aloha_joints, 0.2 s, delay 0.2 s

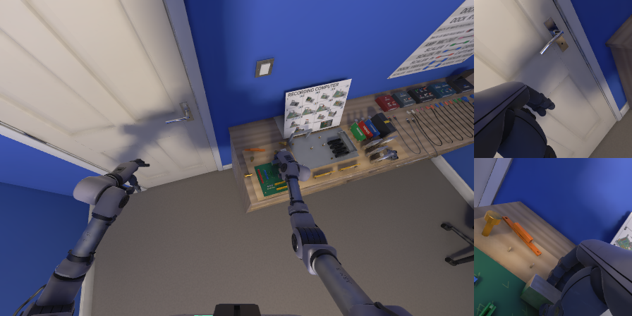R joints 19 2 57 26 -32 -33, 595 -246 42, 19 5 -98, 94 27 19, 19, tips 15 30 124, 22 64 125, 5 64 125, -12 65 122, -31 61 109. L joints -14 45 118 30 -61 23, 431 425 247, 0 0 -100, -100 0 0, 96, tips 15 12 123, 26 -105 124, 5 -106 125, -16 -106 122, -40 -102 103. Torso joints 776. Base. Head 0 66. Camera 220 0 926, 41 0 -91, 0 -100 0
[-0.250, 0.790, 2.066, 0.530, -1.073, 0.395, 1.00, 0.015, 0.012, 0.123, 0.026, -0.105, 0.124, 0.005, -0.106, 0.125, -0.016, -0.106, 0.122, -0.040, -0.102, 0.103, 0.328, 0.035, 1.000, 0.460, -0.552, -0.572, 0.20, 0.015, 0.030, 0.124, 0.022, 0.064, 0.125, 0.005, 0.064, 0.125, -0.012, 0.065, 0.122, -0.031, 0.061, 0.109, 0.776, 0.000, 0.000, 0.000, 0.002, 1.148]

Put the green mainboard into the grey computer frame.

[-0.249, 0.789, 2.066, 0.530, -1.073, 0.394, 1.00, 0.015, 0.012, 0.123, 0.026, -0.105, 0.124, 0.005, -0.106, 0.125, -0.016, -0.106, 0.122, -0.040, -0.102, 0.103, 0.333, 0.035, 0.994, 0.460, -0.551, -0.572, 0.03, 0.021, 0.071, 0.103, 0.020, 0.041, 0.115, 0.005, 0.052, 0.120, -0.012, 0.060, 0.120, -0.031, 0.059, 0.109, 0.776, 0.000, 0.000, 0.000, 0.002, 1.148]
